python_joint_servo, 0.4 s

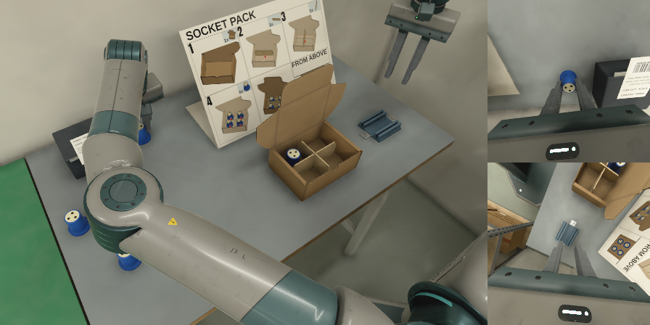R joints 130 46 -102 112 -58 96 -46, 493 -236 182, 0 0 -100, 94 35 0, 30. L joints 103 33 -99 63 92 -80 33, 820 319 39, 26 2 -97, -7 100 0, 33. Torso joints 525. Base. Camera 136 455 694, 52 -36 -78, -56 -83 0
right.servo_j([2.266, 0.801, -1.780, 1.952, -1.020, 1.674, -0.797])
right.gripper.move(0.030)
left.servo_j([1.794, 0.579, -1.734, 1.091, 1.605, -1.398, 0.578])
left.gripper.move(0.033)
torso.move(0.525)
base.move(0.000, 0.000, 0.000)

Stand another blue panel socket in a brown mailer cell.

left.servo_j([1.877, 0.550, -1.742, 1.031, 1.657, -1.469, 0.537])
left.gripper.move(0.022)
